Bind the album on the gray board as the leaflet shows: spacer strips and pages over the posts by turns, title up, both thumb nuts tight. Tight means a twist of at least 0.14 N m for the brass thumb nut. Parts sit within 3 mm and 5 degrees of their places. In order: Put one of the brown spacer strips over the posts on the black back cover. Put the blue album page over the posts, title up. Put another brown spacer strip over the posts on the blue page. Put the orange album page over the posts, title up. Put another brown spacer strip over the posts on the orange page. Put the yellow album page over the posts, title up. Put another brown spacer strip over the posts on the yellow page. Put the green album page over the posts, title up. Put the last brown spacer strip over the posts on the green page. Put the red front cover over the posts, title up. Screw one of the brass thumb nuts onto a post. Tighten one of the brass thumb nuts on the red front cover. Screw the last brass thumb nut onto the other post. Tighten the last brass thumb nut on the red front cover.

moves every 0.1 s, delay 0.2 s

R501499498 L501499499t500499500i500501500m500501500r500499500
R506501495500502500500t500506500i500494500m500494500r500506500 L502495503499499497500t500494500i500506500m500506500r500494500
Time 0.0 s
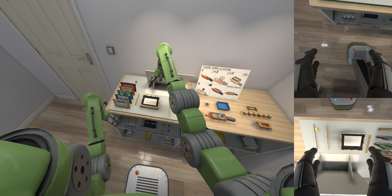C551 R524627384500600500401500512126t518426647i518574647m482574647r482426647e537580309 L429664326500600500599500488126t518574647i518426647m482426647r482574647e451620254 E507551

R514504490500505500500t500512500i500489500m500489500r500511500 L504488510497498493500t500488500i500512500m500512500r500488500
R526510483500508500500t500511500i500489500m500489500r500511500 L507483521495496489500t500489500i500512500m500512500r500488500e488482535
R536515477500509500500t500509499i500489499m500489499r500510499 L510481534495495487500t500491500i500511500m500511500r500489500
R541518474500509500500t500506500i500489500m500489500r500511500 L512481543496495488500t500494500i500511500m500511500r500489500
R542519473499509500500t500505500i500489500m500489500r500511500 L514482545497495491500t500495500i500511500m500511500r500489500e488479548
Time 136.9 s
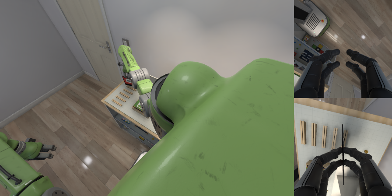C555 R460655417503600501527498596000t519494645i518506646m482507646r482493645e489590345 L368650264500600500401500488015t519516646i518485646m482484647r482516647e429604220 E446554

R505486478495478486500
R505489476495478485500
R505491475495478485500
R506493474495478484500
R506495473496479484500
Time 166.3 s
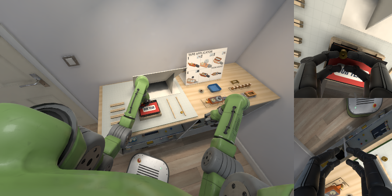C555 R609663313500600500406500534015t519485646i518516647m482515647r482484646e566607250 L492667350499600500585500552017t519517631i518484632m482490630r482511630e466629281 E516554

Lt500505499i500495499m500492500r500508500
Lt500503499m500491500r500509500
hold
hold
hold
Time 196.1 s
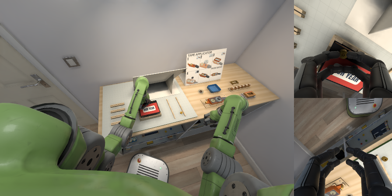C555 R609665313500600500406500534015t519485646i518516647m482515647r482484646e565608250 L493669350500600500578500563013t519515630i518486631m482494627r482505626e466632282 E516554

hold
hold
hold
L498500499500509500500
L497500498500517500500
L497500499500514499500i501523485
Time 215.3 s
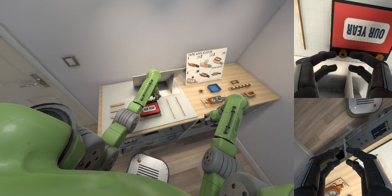C555 R609664313500600500406500534015t519485646i518516647m482515647r482484646e565606249 L509666363500600500415500447028t518522631i518478631m482478631r482521631e475611294 E516554

L495499491500441501500
L497500490500442500500
L499499490500441500500
L500499490500441500500
L502499491500441500500
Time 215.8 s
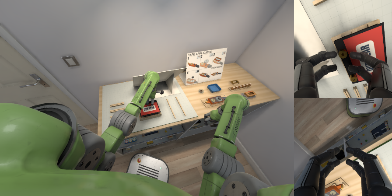C555 R609664313500600500406500534015t519485646i518516647m482515647r482484646e565606249 L507666359500600500507500400028t518522631i518478631m482478631r482521631e473607290 E516554

L504500492500441500500e500497496
L506500493500441500500e502500498
L506501494500441500500t500497500i500503500m500503500r500497500e503500499
L507501496500441500500t500494500i500506500m500505500r500495500e504497501
L508502497500446500500m500505500e504498502
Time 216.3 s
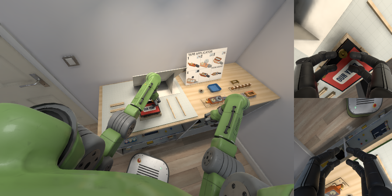C555 R609663313500600500406500534015t519485646i518516647m482515647r482484646e565606249 L510666355500600500591500460027t518521631i518478631m482479631r482521631e473605287 E516554

L505501499500465500500i500506500m500505500r500495500e503499503
Lt500498500m500504500r500496500
L499499499500498500500t500501499i500502498m500501499r500499499
Lt500499498i500505497m500504498r500496498
L499500499t500496497i500509495m500507496r500494496
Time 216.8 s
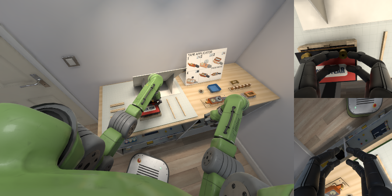C555 R609664313500600500406500534015t519485646i518516647m482515647r482484646e565606249 L512667355500600500599500511017t518517631i518484631m482485631r482515630e474605288 E516554

Lt500495497m500507496r500493496
Lt500493498i500510496m500507497r500493497
L498499499500510500500i500510496
L496499499500527500500r500497500
L493499500500542500500r500499501
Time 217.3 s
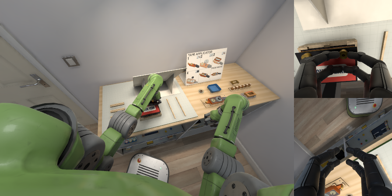C555 R609664313500600500406500534015t519485646i518516647m482515647r482484646e565606249 L512668355500600499600500506014t518516630i518485630m482493626r482507626e474605288 E516554

L492500502500552499500t500496498i500508497m500499501r500501501
L492500504500557499500t500498498i500506497m500498501r500502501
Re501499501 L493500505500559500500t500498499i500505498m500497502r500503502e499512504
L494500506500560500500t500499499i500504498m500496502r500504502
L496500507500560500500i500503499
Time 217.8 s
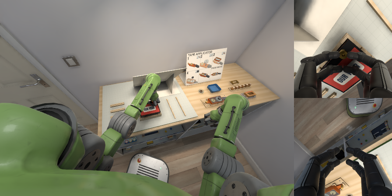C555 R609663313500600500406500534015t519485646i518516647m482515647r482484646e566606250 L508667356500600500564500423015t518516630i518485631m482492628r482508628e473609288 E516554

L498499508500559500500t500499500m500497501r500503501
L500499507500559500500m500498501
L501500507500559500500t500498499i500504499m500500501r500501500
L503500507500559499500t500497498i500505498m500501499r500499499
L505499506500559499500m500502499r500498499
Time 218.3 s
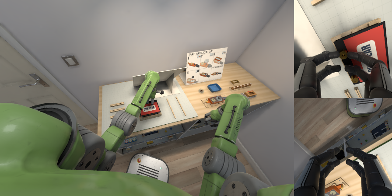C555 R609663313500600500406500534015t519485646i518516647m482515647r482484646e565605249 L508667361500600499462499407015t518516631i518485631m482488630r482512630e474612292 E516554

Re501499501 L506499505500559500500i500506498m500503499r500497499e506510508
L507499503501559500500t500496498i500506497m500503499
L508499501500559499500
L508499499500559500500t500497499m500500499
L508499498500559500500t500498499i500505498m500499500r500501500
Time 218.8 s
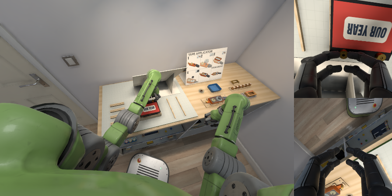C555 R609663313500600500406500534015t519485646i518516647m482515647r482484646e565605249 L511667363500600499401500489014t518516630i518486631m482491628r482509628e476616296 E516554

L507499496500560499500i500504499m500498501
L506499494500560499500i500503499m500498502r500502501
L505500492500559499500t500499499m500498501r500502501
L504500492500559500500m500498501
L502500491500559500500i500503499
